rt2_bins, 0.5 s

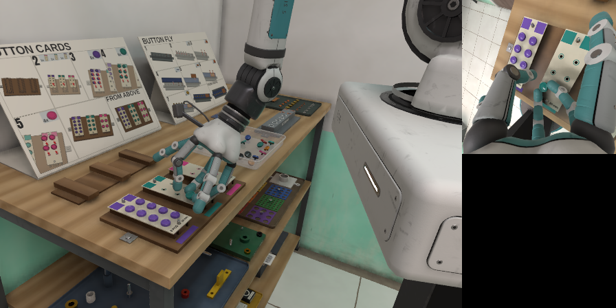R 402 -157 52, 46 35 -82, -65 -50 -57, 29, tips 0 -19 145, 103 -34 137, 15 18 147, -16 19 147, -104 -34 136. Base. Camera 264 410 393, 9 -91 -41, -99 -13 8

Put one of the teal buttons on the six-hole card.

0 128 128 125 128 128 128 209 128 125 128 131 127 126 130 129 128 128 129 128 125 127 125 128 128 128
